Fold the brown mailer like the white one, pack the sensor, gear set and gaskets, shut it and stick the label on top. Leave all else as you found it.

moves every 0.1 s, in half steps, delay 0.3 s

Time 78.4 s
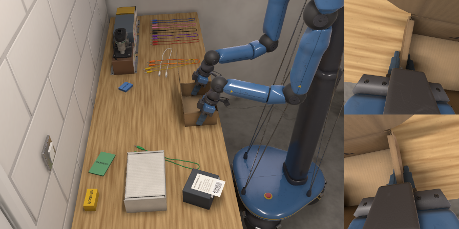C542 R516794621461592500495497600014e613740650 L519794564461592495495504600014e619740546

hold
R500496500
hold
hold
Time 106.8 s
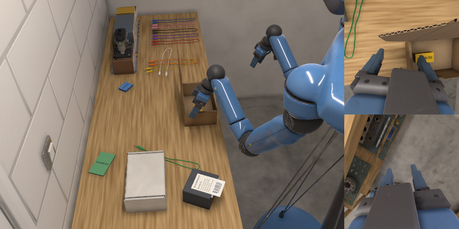C542 R602776656476594524572501569048e640753573 L512765552460591512525498597088e567753487

L479508393500528504500
L486504436500516504500
L496500479499504502500
L500500500
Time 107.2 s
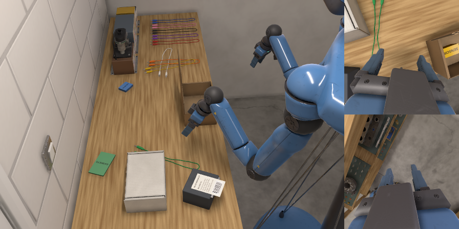C542 R602775656477594525573500569048e640753573 L507767526460589522547499588088e571763466

hold
hold
L501500498500500500500
R501498498
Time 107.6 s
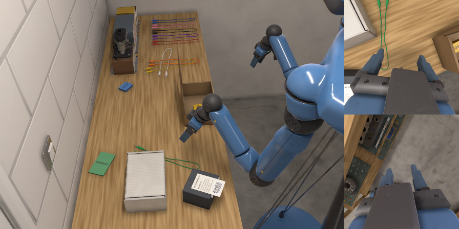C542 R602775656477594525573500569048e640753573 L506767521460588524551500586088e573764460

R503498499
hold
hold
hold
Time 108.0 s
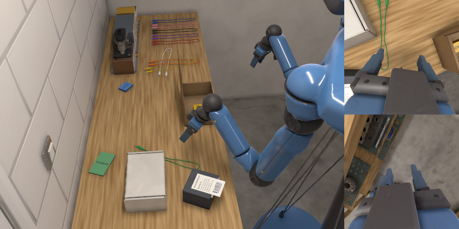C542 R602775656477594525573500569048e640753573 L506767520460588524551500586088e573764460

hold
R501498498 B500498501
B501494506
B502489512
B502483519
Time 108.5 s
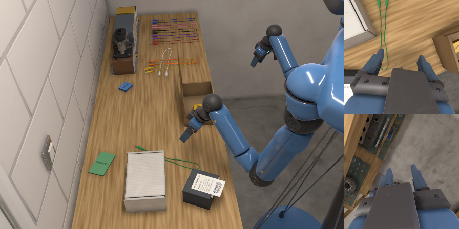C542 R602775656477594525573500569048e640753573 L506767520460588524551500586088e573764460

B503476525
L501498503 B504471531
B505466536
B506462542
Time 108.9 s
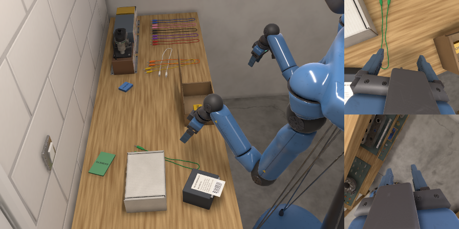C542 R598775658476594524570500571048e639753577 L506767519459588523548500588088e576764462

B508457547
B509453552
B509449555
B509446559
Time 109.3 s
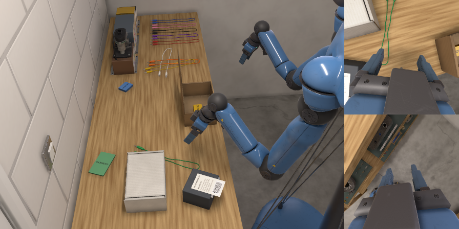C542 R585775666473594521562500579048e635753589 L509767518457588518538500593088e585764468

B510443562
B511441565
B511439567
B512438569
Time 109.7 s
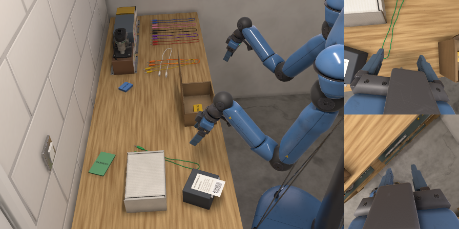C542 R563775674470594516547500588048e625753608 L514767516454588510521500598088e596764480

B512437570
B512436570
B512436569
B512437569
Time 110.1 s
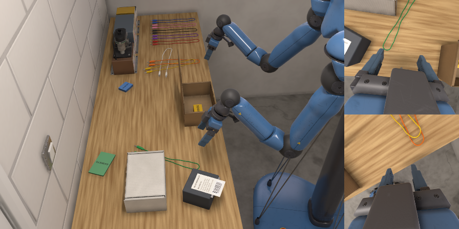C542 R535775679467594510528500596048e609753627 L520767514453588500501500600088e608764496

B511439568
B511441565
B511443562
B510445560
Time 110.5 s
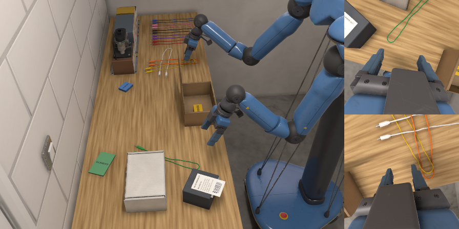C542 R505775679466594502507500600048e589753643 L526767514454588490479500598088e616764515

B508449557
B508453552
B507457547
B506461542
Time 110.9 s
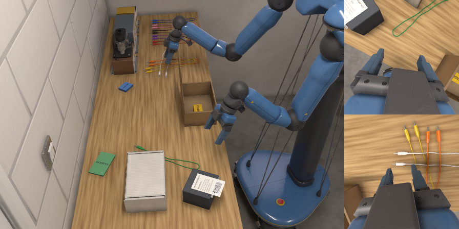C542 R478775672466594495487500599048e568753654 L532767514457588481460500592088e620764533

B505466537
B504471532
B503477526
B503482519
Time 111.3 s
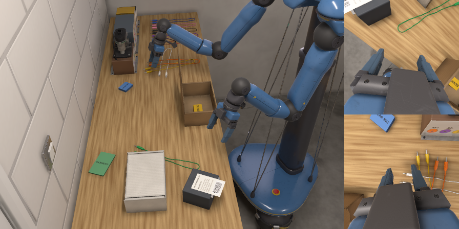C542 R460775663467594490472500596048e551753659 L536767516460588475447500585088e620764548

B502488513
B501494507
hold
hold
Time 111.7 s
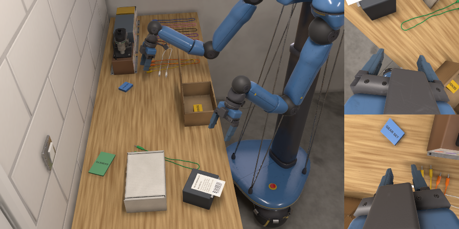C542 R450775658468594488464500593048e541753661 L538767517462588472440500580088e619764556

hold
hold
hold
hold
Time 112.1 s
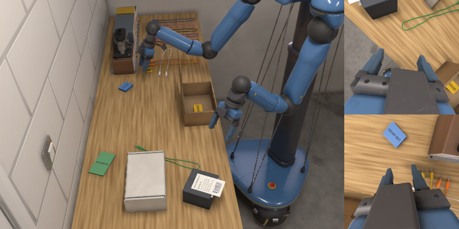C542 R448775656468594487463500593048e539753661 L538767516463588471439500579088e619764557

hold
hold
hold
hold
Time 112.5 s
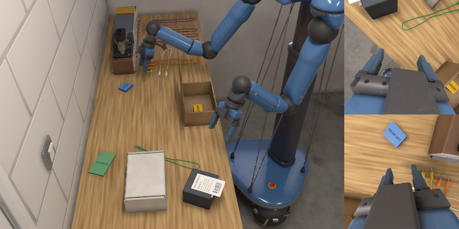C542 R448775656468594487463500593048e540753661 L538767517463588471439500579088e619764557

hold
hold
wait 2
R465504480500478500533
R429508459499456502500
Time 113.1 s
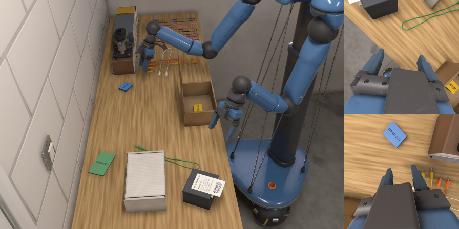C542 R448775656468594487463500593048e540753661 L538767517463588471439500579088e619764557

R417508452499450502500
R418512455499450502500
R427522458499450502500
R444528465499456502500
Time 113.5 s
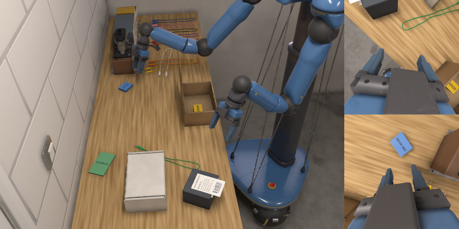C542 R439776651471594481444500583054e533749660 L539767517463588471439500579088e619764557

R470518480499474502500
R491504495499490502500
hold
hold
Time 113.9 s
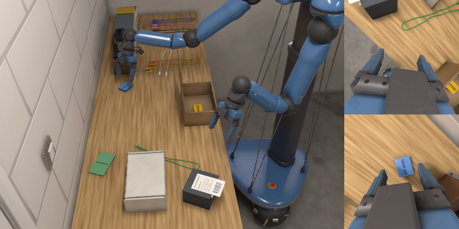C542 R424781643479594472420500560081e517734659 L538767517463588471439500579088e619764557

R500500500
hold
R500512500500500500497
R500534500500496500500
R502548501500494500500
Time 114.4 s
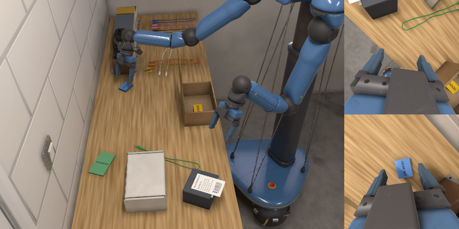C542 R424781642479593471418500558081e516732659 L539767517463588471439500579088e619764557

R499550502500494500500
R499546502500494500497
R500538500
R500526500500500500497
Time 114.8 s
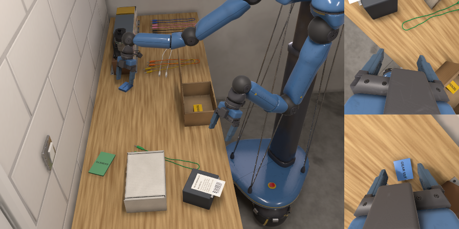C542 R424788642480593470417500556078e515731659 L539767517463588471439500579088e619764557

R501512498
R500502500500500500497
hold
R500498500500500500497
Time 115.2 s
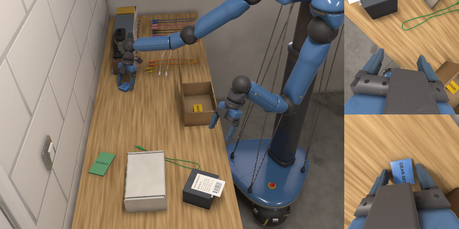C542 R423797643481593470415500553072e513729660 L538767517463588471439500579088e619764557

hold
R500500500500500500497
hold
R502498501500500500497
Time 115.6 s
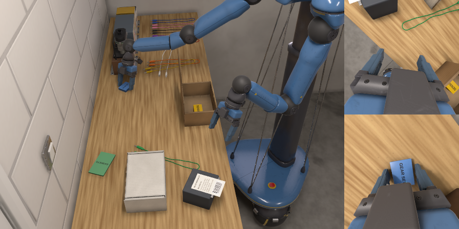C542 R423797643481593470415500553066e513728660 L539767517463588471439500579088e619764557

hold
R500500500500500500497
hold
R500498500500500500497
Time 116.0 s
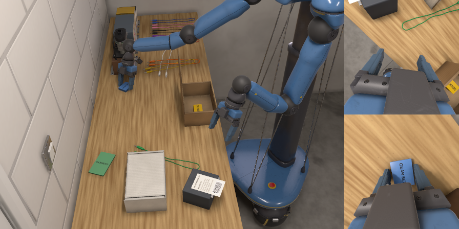C542 R423797643481593470415500553060e513729660 L539767517463588471439500579088e619764557

hold
R500500500500500500497
hold
R500500500499500502497
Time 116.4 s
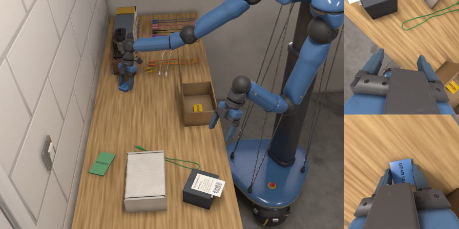C542 R423797643481593470415500553054e513729660 L538767517463588471439500579088e619764557

hold
R502494501
R502482501
R501480498
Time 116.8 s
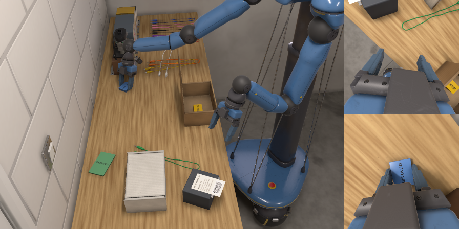C542 R423797643481593469415500553051e513729660 L539767517463588471439500579088e619764557

hold
hold
hold
hold
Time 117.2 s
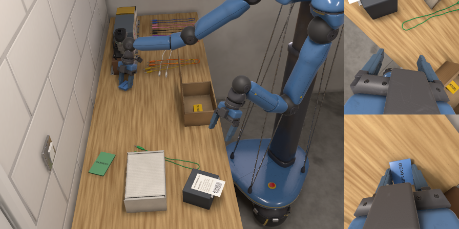C542 R423794643481593469415500553051e514730660 L538767517463588471439500579088e619764557

hold
R502498501
R502490501e500490500 L500492500e500492500
R500476500e498476499 L500478500e500478500
R500462500e498464499 L502464501e500466500
R502454501e500460500 L502452501e497460498
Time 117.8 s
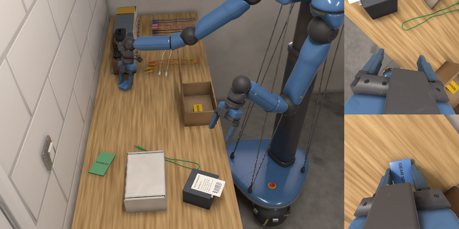C542 R424794642481593469415500553051e514730660 L538767517463588471439500579088e619764557

R502448501e500460500 L502446501e493456496
R502454501e500460500 L500454500e497458498
R500458500e498458499 L500458500e500460500
R500458500e498458499 L500458500e500460500
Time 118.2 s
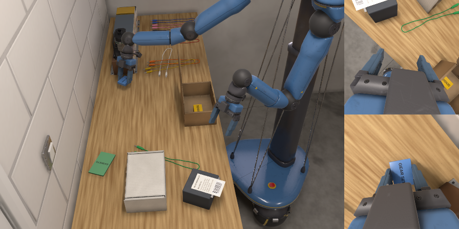C542 R423785642481593469415500553051e514723660 L538758517463588471439500579088e619757557

R500458500e498458499 L500460500e500460500
R500458500e500460500 L501460498e500460500
R500460500e500460500 L501460498e500460500
R502464501e498460499 L500466500e503462502
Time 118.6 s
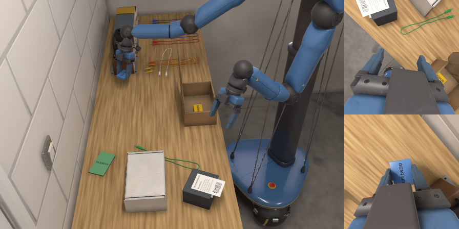C542 R423775643481593469415500553051e514714660 L538748517463588471439500579088e618748556

R503476499e498460499 L500478500e510466503
L502490501
L502498501
R500500500
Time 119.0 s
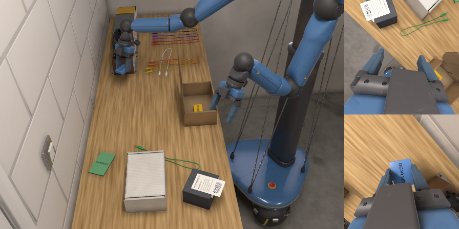C542 R423767643481593469415500553051e514705660 L538740516463588471439500579088e618739556

hold
hold
R536500505502502497500
R574502508501502494500
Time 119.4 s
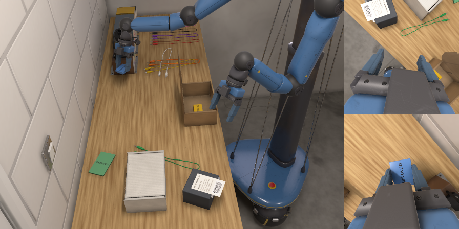C542 R423767642481593469415500553051e514703660 L538740517463588471439500579088e619737557

R592506509500502493500
R606504513501508491500
R624506514503514488500
R630508515503516488500
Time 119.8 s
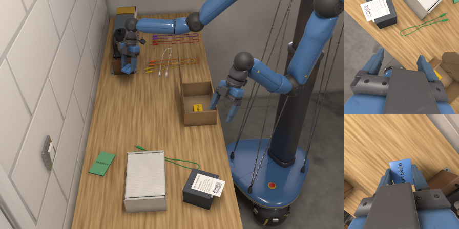C542 R433767643483594470416502554051e522711660 L538740517463588471439500579088e619737557

R628508514503520490500
R628506514502524492500
R630504515503524495500
R628504514505528496500
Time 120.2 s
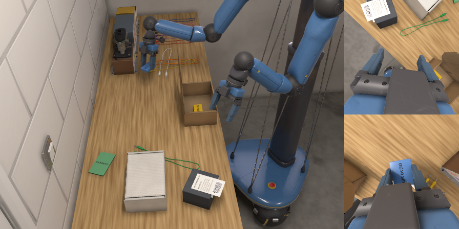C542 R460768647487595473423507563051e543728660 L538740517463588471439500579088e619737557

R625502507504530498500
R620500484504532500500
R608500454507534504500
R584500422508536507500
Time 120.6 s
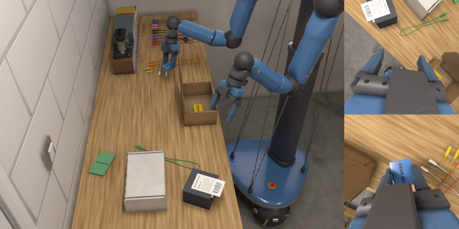C542 R488769649485597479438507578051e569738660 L538740517463588471439500579088e619737557

R562498400505538507500
R548498389501542510500
R537502383499542513500
R525508381496538511500
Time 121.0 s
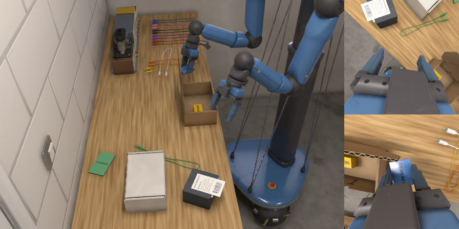C542 R509769636476596489461500592051e595739660 L539740517463588471439500579088e619737557

R515512386495530509500
R507508428495516504500
R503502474497506501500
hold
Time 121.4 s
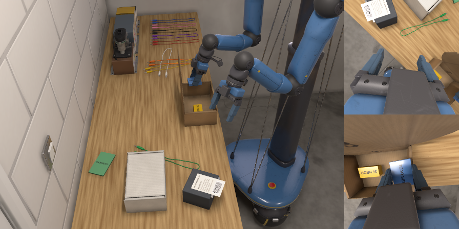C542 R516770611465594498491499600051e594739664 L539740517463588471439500579088e619737557

hold
hold
hold
R498500499
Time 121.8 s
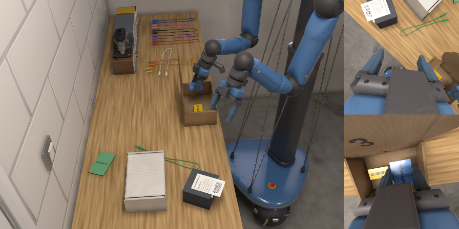C542 R517771605464593499496500600051e590740662 L538740516463588471439500579088e619737557

hold
R498500499
hold
hold
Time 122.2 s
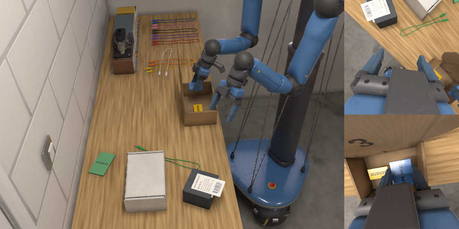C542 R517771605464593498496500600051e590740662 L538740517463588471439500579088e619737557

R502528501
R502556501
R503564499
R501562498
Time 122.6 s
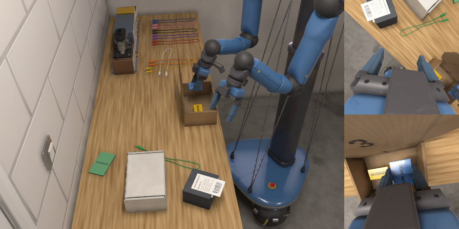C542 R517772605464593498496500600051e590740662 L539740517463588471439500579088e619737557

R503564499
R503562499
R500548500
R500532500500498500511
